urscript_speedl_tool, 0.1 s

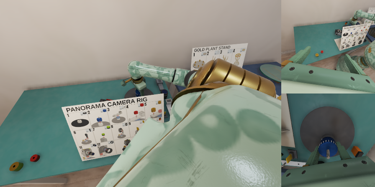R -6 561 473, 10 99 6, -56 0 83, 53. L -542 210 -70, 23 65 72, 94 2 -33, 110. Base. Head -54 50. Camera 634, 0 77 64, 100 0 0

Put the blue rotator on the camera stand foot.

speedl(in_tool([0.000, 0.000, 0.000, 0.00, 0.00, 0.00]), a=5) # right
rq_move(153) # right
speedl(in_tool([0.000, 0.000, 0.000, 0.00, 0.00, 0.00]), a=5) # left
rq_move(0) # left
set_base([0.000, 0.000, 0.00])
set_head([0.00, 0.00])
